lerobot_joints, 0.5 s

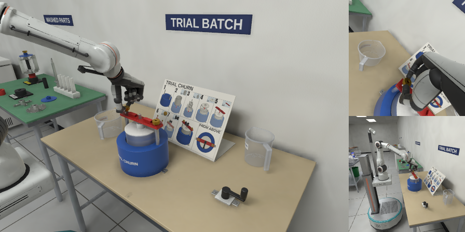R joints 31 -2 120 28 54 -91, 527 -137 228, 0 3 -100, 94 34 1, 10, tips 24 44 153, 25 88 156, 9 64 89, -14 61 80, -31 59 72. Torso joints 458. Base. Camera -45 -884 641, 69 58 -44, 63 -78 -3
{"j1.pos": 31.0, "j2.pos": -2.2, "j3.pos": 119.9, "j4.pos": 28.3, "j5.pos": 53.8, "j6.pos": -90.8, "grip.pos": 8, "thumb_x.pos": 23.6, "thumb_y.pos": 44.4, "thumb_z.pos": 153.0, "index_x.pos": 24.9, "index_y.pos": 88.1, "index_z.pos": 155.9, "middle_x.pos": 9.2, "middle_y.pos": 64.1, "middle_z.pos": 89.2, "ring_x.pos": -14.0, "ring_y.pos": 61.2, "ring_z.pos": 79.5, "little_x.pos": -31.2, "little_y.pos": 59.4, "little_z.pos": 72.4, "t1.pos": 458.2, "forward.pos": 0.0, "left.pos": 0.0, "turn_left.pos": 0.0}

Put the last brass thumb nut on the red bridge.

{"j1.pos": 27.4, "j2.pos": -7.7, "j3.pos": 126.4, "j4.pos": 25.8, "j5.pos": 38.4, "j6.pos": -64.6, "grip.pos": 0, "thumb_x.pos": 26.5, "thumb_y.pos": 62.0, "thumb_z.pos": 146.3, "index_x.pos": 28.0, "index_y.pos": 70.6, "index_z.pos": 147.5, "middle_x.pos": 9.2, "middle_y.pos": 64.1, "middle_z.pos": 89.1, "ring_x.pos": -14.2, "ring_y.pos": 61.5, "ring_z.pos": 79.2, "little_x.pos": -30.4, "little_y.pos": 58.9, "little_z.pos": 72.8, "t1.pos": 457.7, "forward.pos": 0.1, "left.pos": 0.1, "turn_left.pos": 0.0}
